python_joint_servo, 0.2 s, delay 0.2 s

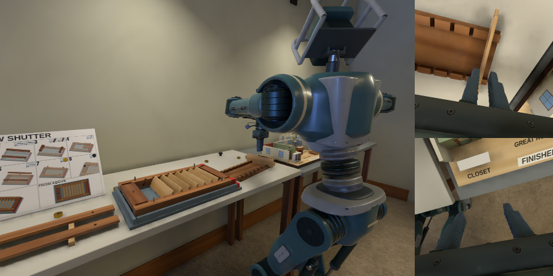R joints 74 89 -76 126 -91 89 32, 329 -374 162, 0 0 -100, 10 -100 0, 63. L joints 87 -8 -99 63 -89 80 -92, 471 -106 101, 0 0 -100, 30 -95 0, 16. Torso joints 423. Base. Camera -391 695 388, 87 -45 -19, -46 -89 0
right.servo_j([1.298, 1.547, -1.324, 2.198, -1.596, 1.554, 0.552])
right.gripper.move(0.063)
left.servo_j([1.514, -0.135, -1.732, 1.100, -1.555, 1.405, -1.600])
left.gripper.move(0.016)
torso.move(0.423)
base.move(0.000, 0.000, 0.000)

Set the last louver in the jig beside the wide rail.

left.servo_j([1.472, -0.144, -1.758, 1.075, -1.579, 1.369, -1.608])
left.gripper.move(0.021)
